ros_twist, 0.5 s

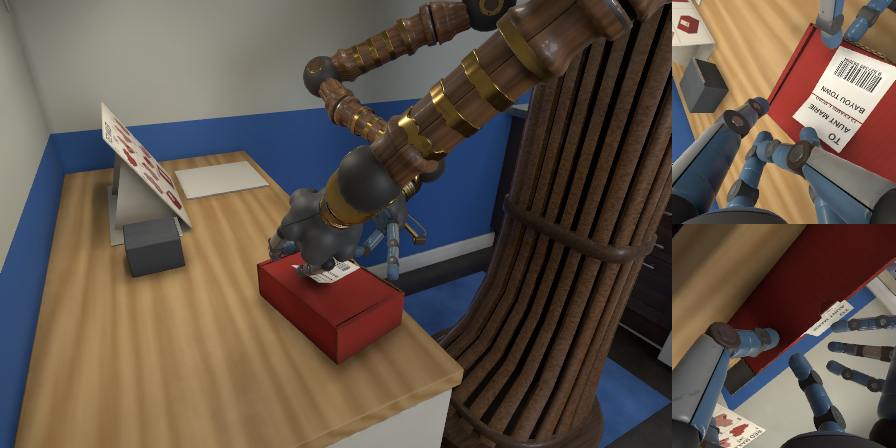R 602 -47 938, 87 15 -46, 46 7 89, 24, tips 0 -22 179, 146 0 157, 0 22 179, -146 0 157. L 717 13 997, 7 -70 -71, -99 2 -12, 0, tips 0 -28 160, 32 -5 189, -1 -35 190, -35 7 190. Base. Camera 950 608 1382, -41 -79 -46, -89 46 1

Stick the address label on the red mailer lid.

right_twist: {linear: {x: -0.001, y: 0.000, z: 0.000}, angular: {x: 0.00, y: 0.00, z: 0.00}}
right_gripper: {position: 0.024}
right_thumb: {thumb_x: 0.000, thumb_y: 0.000, thumb_z: 0.000}
right_index: {index_x: 0.000, index_y: 0.000, index_z: 0.000}
right_middle: {middle_x: 0.000, middle_y: 0.000, middle_z: 0.000}
right_ring: {ring_x: 0.000, ring_y: 0.000, ring_z: 0.000}
left_twist: {linear: {x: 0.003, y: -0.001, z: 0.009}, angular: {x: -0.02, y: 0.14, z: 0.19}}
left_gripper: {position: 0.000}
left_thumb: {thumb_x: 0.000, thumb_y: -0.003, thumb_z: -0.002}
left_index: {index_x: 0.000, index_y: 0.000, index_z: 0.000}
left_middle: {middle_x: 0.000, middle_y: -0.004, middle_z: 0.002}
left_ring: {ring_x: 0.004, ring_y: -0.016, ring_z: -0.001}
cmd_vel: {linear: {x: 0.000, y: 0.000}, angular: {z: 0.000}}
